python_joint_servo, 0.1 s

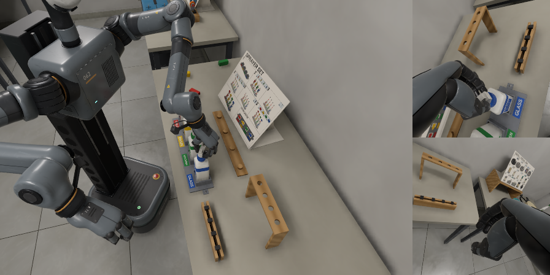R joints 100 129 -100 127 92 -52 20, 470 -469 1084, 0 0 -100, 100 0 0, 28, tips 16 24 123, 26 69 124, 6 69 124, -13 40 66. L joints 109 31 -104 97 85 -59 88, 559 -85 964, -25 3 -97, -97 5 26, 13, tips 17 -31 124, 25 -61 124, 6 -60 124, -13 -40 63. Torso joints 645. Base. Camera 763 -617 1720, -21 61 -76, 94 33 0
right.servo_j([1.738, 2.250, -1.737, 2.212, 1.600, -0.901, 0.344])
right.gripper.move(0.028)
right.move_thumb(0.016, 0.024, 0.123)
right.move_index(0.026, 0.069, 0.124)
right.move_middle(0.006, 0.069, 0.124)
right.move_ring(-0.013, 0.040, 0.066)
left.servo_j([1.901, 0.535, -1.819, 1.701, 1.488, -1.032, 1.536])
left.gripper.move(0.013)
left.move_thumb(0.017, -0.031, 0.124)
left.move_index(0.025, -0.061, 0.124)
left.move_middle(0.006, -0.060, 0.124)
left.move_ring(-0.013, -0.040, 0.063)
torso.move(0.645)
base.move(0.000, 0.000, 0.000)

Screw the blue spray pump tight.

right.move_thumb(0.016, 0.025, 0.123)
right.move_index(0.025, 0.069, 0.124)
left.servo_j([1.859, 0.591, -1.790, 1.707, 1.522, -0.886, 1.053])
left.gripper.move(0.000)
left.move_thumb(0.020, -0.061, 0.112)
left.move_index(0.024, -0.047, 0.119)
left.move_middle(0.006, -0.046, 0.117)
left.move_ring(-0.013, -0.040, 0.060)
